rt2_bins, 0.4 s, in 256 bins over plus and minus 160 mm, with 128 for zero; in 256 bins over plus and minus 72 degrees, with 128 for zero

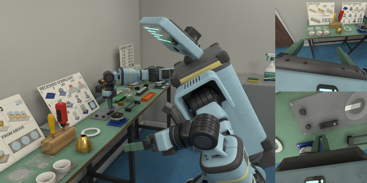R 638 -329 68, 1 0 -100, -20 -98 0, 8. L 269 510 281, 88 -30 -38, -39 -90 -20, 110. Base. Camera 132 1167 647, 20 -94 -29, -98 -20 -3

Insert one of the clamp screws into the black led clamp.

0 95 179 158 128 128 128 240 128 128 128 128 128 128 0 128 128 128
